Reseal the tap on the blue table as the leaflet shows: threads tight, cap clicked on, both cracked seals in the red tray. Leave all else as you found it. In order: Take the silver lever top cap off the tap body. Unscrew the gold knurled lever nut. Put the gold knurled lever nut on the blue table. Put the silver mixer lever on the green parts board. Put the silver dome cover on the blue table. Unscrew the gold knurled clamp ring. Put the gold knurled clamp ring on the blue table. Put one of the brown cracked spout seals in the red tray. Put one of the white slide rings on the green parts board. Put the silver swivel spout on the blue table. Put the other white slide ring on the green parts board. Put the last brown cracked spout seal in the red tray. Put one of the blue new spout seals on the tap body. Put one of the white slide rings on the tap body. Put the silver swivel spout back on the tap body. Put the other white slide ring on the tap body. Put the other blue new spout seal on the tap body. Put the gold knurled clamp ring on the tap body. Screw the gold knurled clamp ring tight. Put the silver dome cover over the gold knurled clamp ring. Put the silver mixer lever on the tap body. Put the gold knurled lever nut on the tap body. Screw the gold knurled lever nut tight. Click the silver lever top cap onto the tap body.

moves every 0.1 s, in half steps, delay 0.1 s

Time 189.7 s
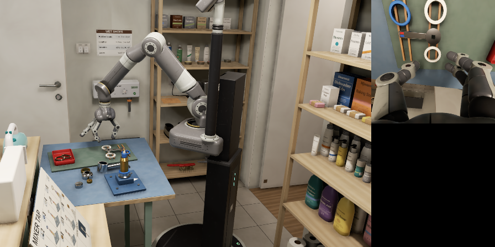C520 R392688717499600499409498459062t500455676i530540678m500540678r470622659e461554688

R500516500r500504496
R500544500r500503497e476520495
R499560498
R499558498
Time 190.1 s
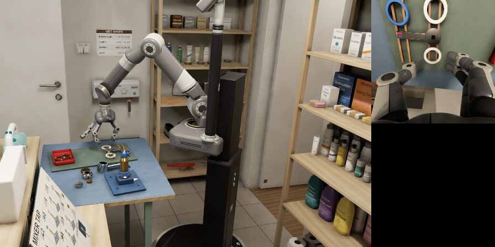C520 R392693717499600499409498459060t500457676i530540678m500540678r470622659e458556687

R503538501
R503516501
hold
R500500500t500501500i500499500m500499500r500502498
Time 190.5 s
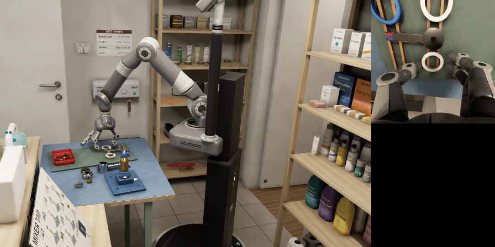C520 R392702717499600499409499459060t500457676i530541678m500540678r470622659e454561688

Rt500505500i500495500m500495500
hold
Rt500505500i500495500m500495500r500503497
Rt500505500i500495500m500495500
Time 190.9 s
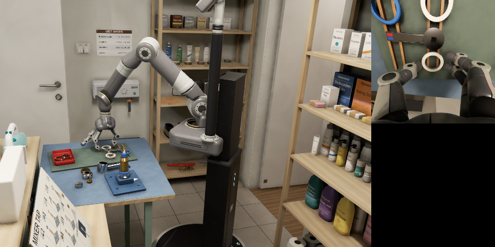C520 R392702717499600499409499459053t500460676i530537678m500536678r470621660e454561688

Rt500506500i500495500m500495500
Ri500495500m500495500
Rt500501500i500495500m500499500
Ri500495500
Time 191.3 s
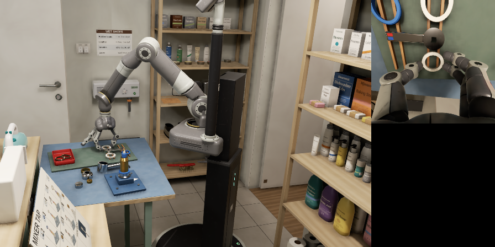C520 R392702717499600499409499459047t500463676i530531678m500533679r470621661e454561688

Ri500495500
Ri500495500
Rt500504499i500499499m500497499r500503497
Rt500507498i500498499m500495499r500499500
Rr500496503
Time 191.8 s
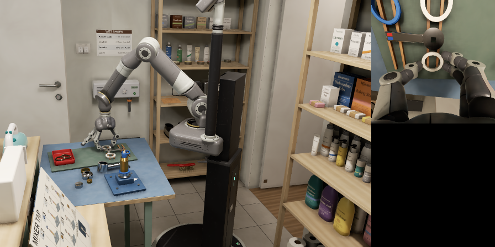C520 R392702717499600499409499459047t500462676i530528678m500532678r470620661e454561688

Ri500497499r500495504
Rr500497502
Rr500499501
Rt500505499
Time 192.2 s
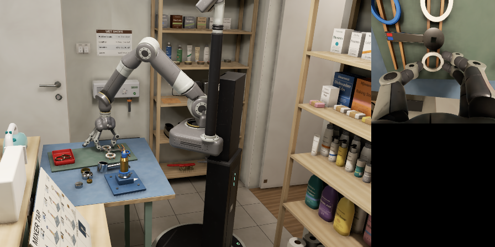C520 R392702717499600499409498459045t500464676i530528678m500532678r470611668e454561688

R500492500
R500478500r500500499
R500468500
R500464500
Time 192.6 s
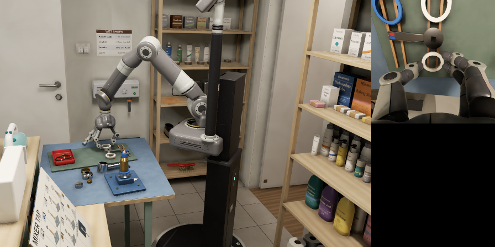C520 R392699717499600499409498459045t500464676i530528678m500532678r470610669e455559688

R508462482500504500500
R522458453500510500500
R532450431502514499500
R536446422502516499500
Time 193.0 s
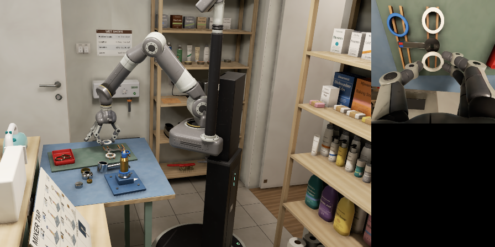C520 R396689710498600499407498464045t500464676i530528678m500532678r470605672e462554685

R538444417499516498500
R538442417499516498500
R538442417501518497500e569470472
R539444414501518497500e569472480
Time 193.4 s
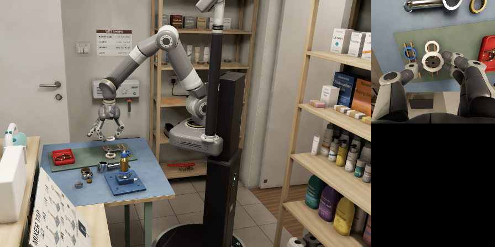C520 R404677692498600500403498476045t500464676i530528678m500532678r470605672e478545678

R539444414499516498500e568474494
R538442417499516498500
R540446416501518497500
R539450411501520497500
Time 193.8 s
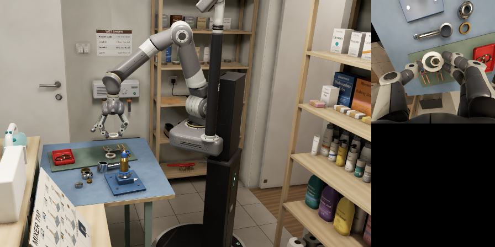C520 R413664673498600500401498490045t500464676i530528678m500532678r470605672e494539676

R540458408499526498500
R544468406499534498500
R544482404501542497500
R545492401499548498500
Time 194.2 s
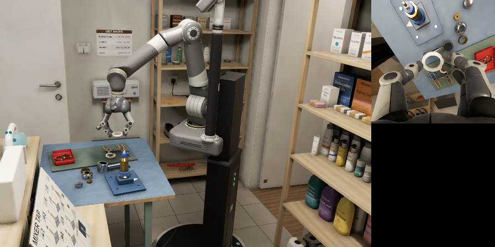C520 R423655652499600500401499513045t500464676i530528678m500532678r470605672e504536678

R545498401499550498500
R544502406499550498500
R538504421499542498500
R528502443497530499500
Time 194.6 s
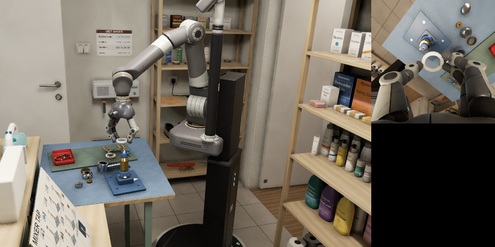C520 R432655631500600501413499549045t500464676i530528678m500532678r470605672e506536674

R515500469497516499500
R506500490497506499500
hold
hold
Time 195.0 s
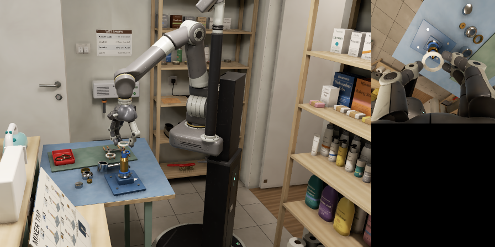C520 R435655625500600500419500559045t500464676i530528678m500532678r470605672e507537672

R500500500
R500506500504500503500
R500514500505500504500
R500532500
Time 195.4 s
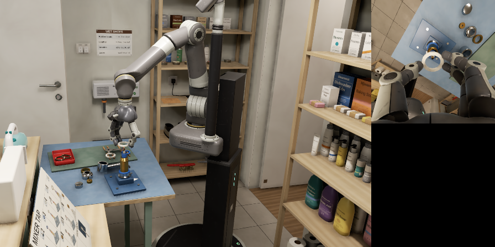C520 R435656625499600502419498559045t500464676i530528678m500532678r470605672e507537671

R501548502501500502500e491510468
R501558502
R502560499
R500560500
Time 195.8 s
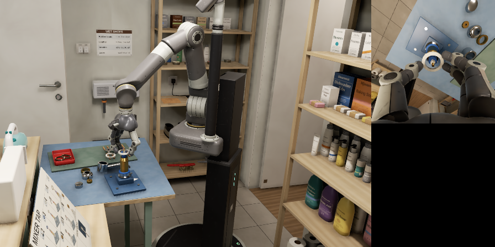C520 R435668625498600503419497558045t500464676i530528678m500532678r470605672e505539665

R498560501
R501560502
R501558502
R501550502
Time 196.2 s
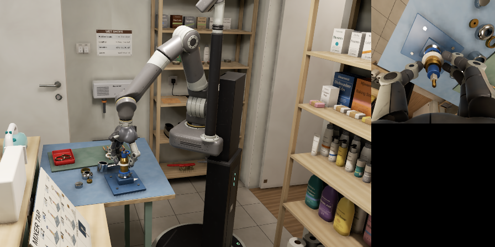C520 R435681625498600503419497558045t500464676i530528678m500532678r470605672e500543657

R501542502
R501524502
R500506500
hold
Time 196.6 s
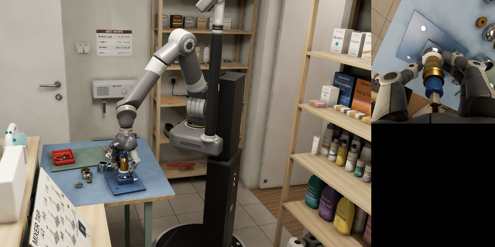C520 R435689625498600502419497559045t500464676i530528678m500532678r470605672e496546652

hold
Rt500504500m500496499r500505497
Rt500501500i500499500m500499500r500502499
Rt500499500i500501500m500501500r500500501
Rt500498500i500502500m500502500
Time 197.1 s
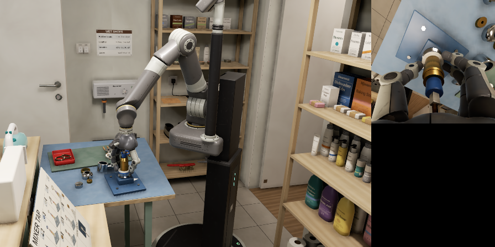C520 R435689625498600502419497558046t500463676i530528678m500532678r470607671e496546653

Rt500497500i500504500m500504500r500499501
Rt500496500i500505500m500505500
Rt500494500i500510500m500506500r500510493
Rt500497500r500512492
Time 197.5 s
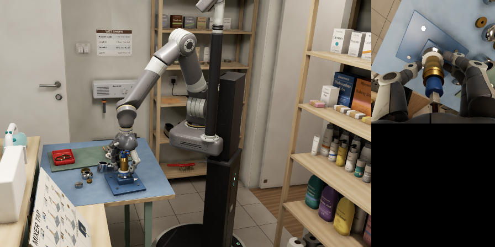C520 R435689625498600502419497558052t500461676i530532678m500536678r470605672e496546653

Rr500514489
Rr500510492
R500496500i500501500r500508493
R500478500r500509492
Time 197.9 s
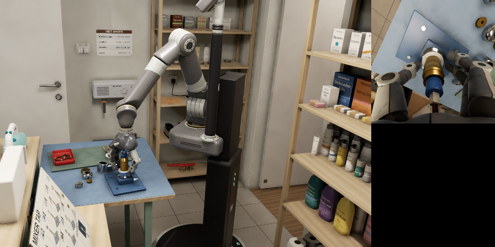C520 R435689625498600502419497558059t500458676i530540678m500540678r470616664e496546653

R500458500r500505496
R501438502r500505496
R501428502
R500424500r500502498
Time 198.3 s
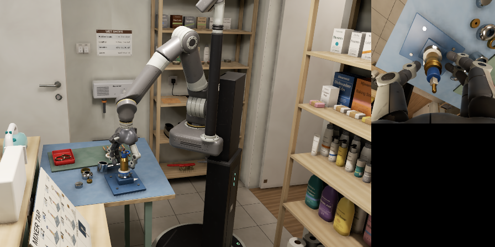C520 R435680625498600502419497559059t500458676i530540678m500540678r470623659e500542658

R500422500r500502498
R499422498
R495426503t500498500i500503500m500502500
R476438523498508501500
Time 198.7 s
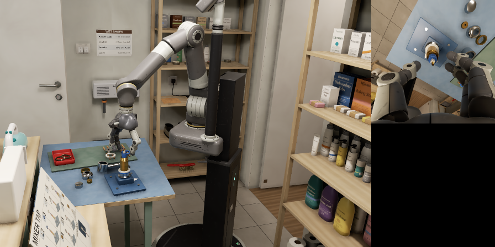C520 R435663625497600502419497559059t500458676i530540678m500540678r470623659e506538668

R454454544495518503500i500502500
R433476565493526504500
R421498576490530506500t500499500m500501500e485502502
R420520577489534509500
